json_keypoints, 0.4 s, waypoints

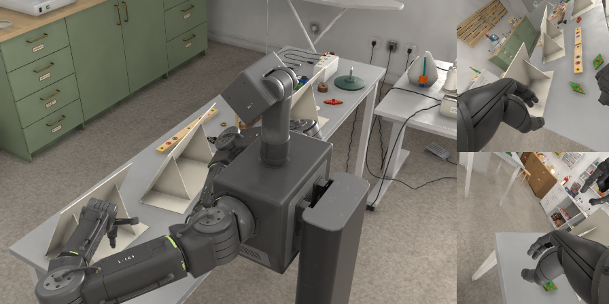R 325 68 114, 0 0 -100, 76 64 0, 26, tips 12 20 104, 20 59 105, 5 59 105, -8 33 55, -18 33 50. L 453 157 253, 0 0 -100, -73 68 0, 27, tips 12 -20 104, 20 -59 106, 5 -59 105, -8 -34 55, -17 -33 50. Base. Camera -379 855 1249, 45 -69 -56, -84 -54 -1
{"right": {"points": [325.3, 67.2, 233.5, 307.8, 52.9, 113.4, 343.0, 82.5, 113.6], "thumb": [12.4, 20.1, 104.1], "index": [19.5, 58.6, 105.2], "middle": [5.3, 58.9, 105.5], "ring": [-8.0, 33.5, 55.4], "little": [-17.9, 32.5, 49.7]}, "left": {"points": [453.1, 157.1, 372.7, 435.9, 172.9, 252.7, 470.3, 141.1, 252.8], "thumb": [12.4, -19.7, 104.4], "index": [20.0, -59.2, 105.6], "middle": [5.1, -59.1, 105.2], "ring": [-8.0, -34.2, 55.2], "little": [-17.4, -32.6, 49.5]}, "base": [0.0, 0.0, 0.000]}

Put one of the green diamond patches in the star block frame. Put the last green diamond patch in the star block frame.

{"right": {"points": [325.0, 67.5, 233.6, 307.5, 53.1, 113.5, 342.9, 82.8, 113.7], "thumb": [12.5, 19.9, 104.1], "middle": [5.2, 59.3, 105.4], "ring": [-8.0, 33.4, 55.4], "little": [-17.7, 32.5, 49.6]}, "left": {"points": [452.3, 157.4, 372.6, 435.7, 173.2, 252.5, 470.1, 141.4, 252.7], "thumb": [12.5, -19.5, 104.4], "index": [20.0, -59.5, 105.5], "ring": [-8.0, -34.2, 55.3], "little": [-18.0, -32.9, 48.0]}, "base": [26.1, -110.6, 0.000]}
